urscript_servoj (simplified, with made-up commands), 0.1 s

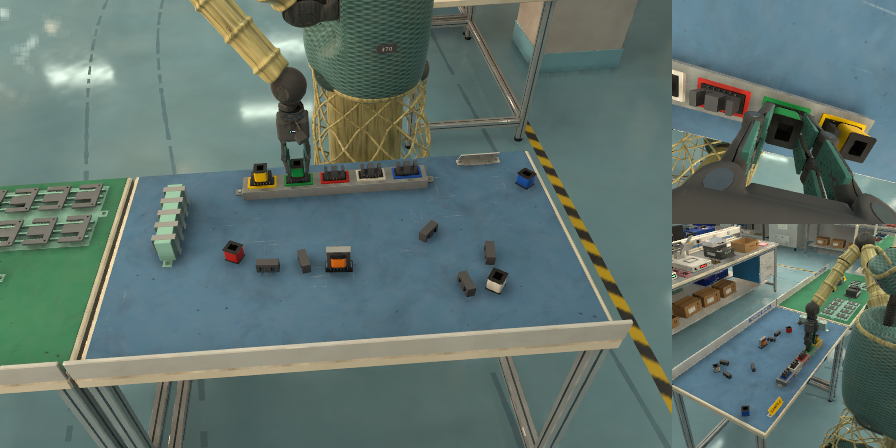R joints 150 43 9 139 -80 -42 67, 485 -305 96, 1 0 -100, -10 -100 0, 36. Torso joints 614. Base. Camera 1687 -350 1027, -71 8 -70, 15 99 -4
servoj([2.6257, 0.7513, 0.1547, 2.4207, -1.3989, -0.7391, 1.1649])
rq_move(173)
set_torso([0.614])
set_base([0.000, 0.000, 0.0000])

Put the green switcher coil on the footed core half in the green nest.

servoj([2.6107, 0.7558, 0.1582, 2.4196, -1.4192, -0.7379, 1.1783])
rq_move(184)
set_base([0.000, 0.000, -0.0004])
